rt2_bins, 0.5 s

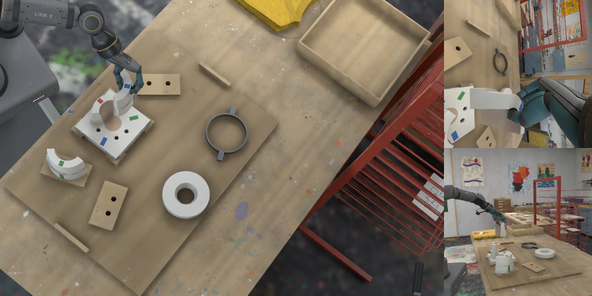R 388 296 244, 36 -37 -86, 72 70 0, 16, tips 11 26 104, 17 55 105, 3 54 105. Base. Camera 1016 -78 1847, -20 28 -94, 58 80 12

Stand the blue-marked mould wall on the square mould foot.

0 136 107 130 128 128 54 252 128 128 128 128 128 128 128 128 128 128 128 128
